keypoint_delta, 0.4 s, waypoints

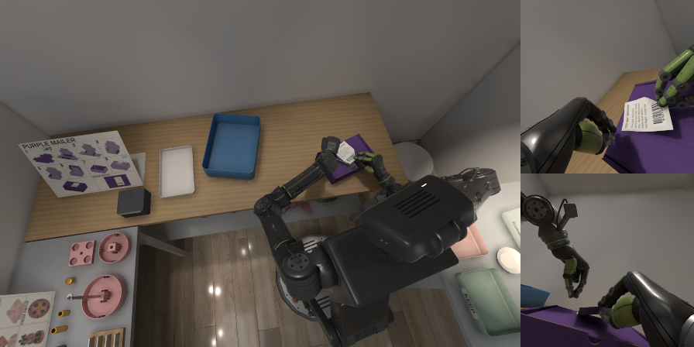R 413 1018 538, -70 33 63, -5 -91 42, 0, tips 15 38 124, 23 47 125, 6 49 125, -10 43 56, -22 41 51. L 299 1009 577, 10 95 29, -30 31 -90, 0, tips 15 -41 124, 24 -50 125, 6 -50 125, -10 -41 60, -21 -41 55. Base. Camera 1130, -3 91 41, 100 3 0

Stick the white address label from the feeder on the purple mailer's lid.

R503519496500500500500500500t501508497i500501500m499496497r500500501l500500500 L565523528499500501499500501t500497499i499502499m500502499r500500500l500500500 B500500500
